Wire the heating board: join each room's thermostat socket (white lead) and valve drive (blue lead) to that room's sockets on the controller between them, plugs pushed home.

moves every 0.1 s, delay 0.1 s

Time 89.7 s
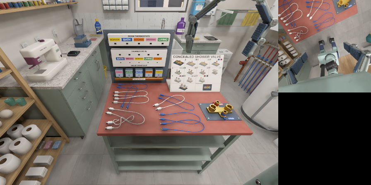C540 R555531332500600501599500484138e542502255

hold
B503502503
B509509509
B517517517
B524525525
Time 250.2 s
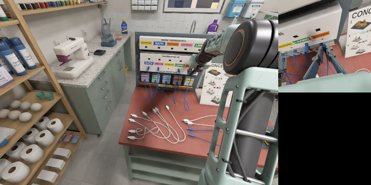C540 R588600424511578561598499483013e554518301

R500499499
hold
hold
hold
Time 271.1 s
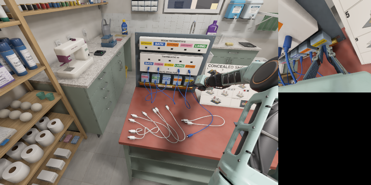C539 R597628430480565573589543486013e584537310

R500502506496499500500
R499502500498500500500
R499502499499500500500
hold
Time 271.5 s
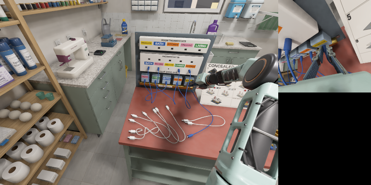C540 R597628429479568570589542485013e581537310

R499502499
hold
R499502499499499500510
hold
hold
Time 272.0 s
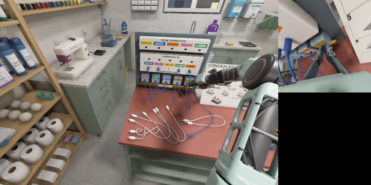C540 R596629429479569569589542485020e581537310

hold
R501498498
R504491488500499499500
R507485475501495497500
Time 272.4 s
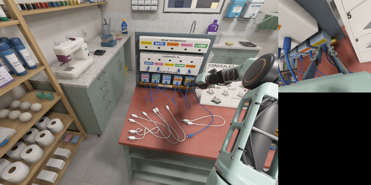C540 R597626425479569569590541487023e581535308

R508492461500485493500
R506505453498476490500
R503511452497469488500
R498511454498466488500
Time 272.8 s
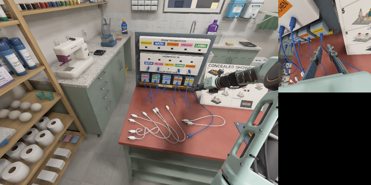C540 R599627406466575558594526521023e586531300

R494510456499464489500
R492509457499463490500e506504498
R489507460500463492500e505505501
R486506461500462494500
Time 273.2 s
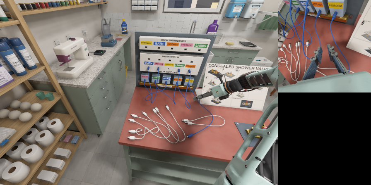C540 R595630388452580535572513568023e589531297

R487506462501463496500
R487507461502462498500
R487507460502462500500
R487508459502462502500
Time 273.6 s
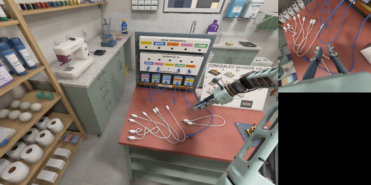C540 R590633373443581512531508595023e592534298

R487509458503463504500
R488511457503465506500
R489511457502470507500
R490512460502475506500
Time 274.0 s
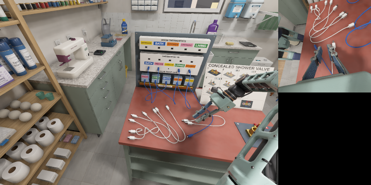C540 R584638352438576482475503597023e595537298

R491515471502482505500
R492517482501488504500
R496512492
hold
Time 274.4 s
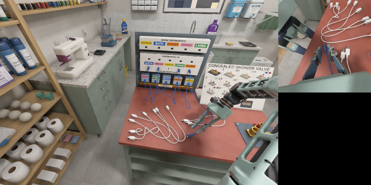C540 R582643345438574474461500592023e597540298

hold
R500500500
R499502500500500499497
R496510498501500497500
R493519496502501496500
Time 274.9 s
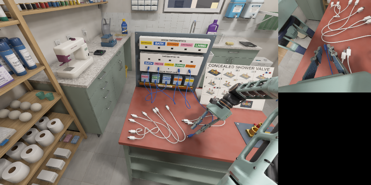C540 R581644345439575474461500592020e597539298

R492521496501501497500
R494518498
R497511500
hold
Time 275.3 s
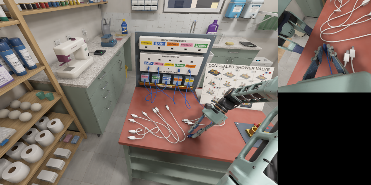C540 R578652344441577475462500592020e597540299

hold
R500501500500500500480
hold
hold
